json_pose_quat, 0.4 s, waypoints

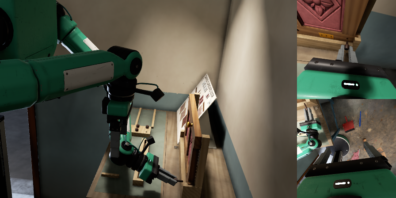R 480 -301 1138, 0 0 -100, 0 -100 0, 110. L 644 -81 879, 90 -1 -43, -1 -100 0, 15. Base. Camera 585 -981 1519, -5 93 -35, 99 8 7
{"right": {"position": [0.480, -0.301, 1.138], "rotation": [0.001, -1.000, 0.000, 0.001], "gripper": 0.110}, "left": {"position": [0.644, -0.081, 0.879], "rotation": [0.003, 0.844, -0.003, 0.536], "gripper": 0.015}, "base": [0.000, 0.000, 0.000]}

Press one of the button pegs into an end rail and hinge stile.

{"left": {"position": [0.651, -0.082, 0.878], "rotation": [0.003, 0.842, 0.002, 0.540], "gripper": 0.000}}
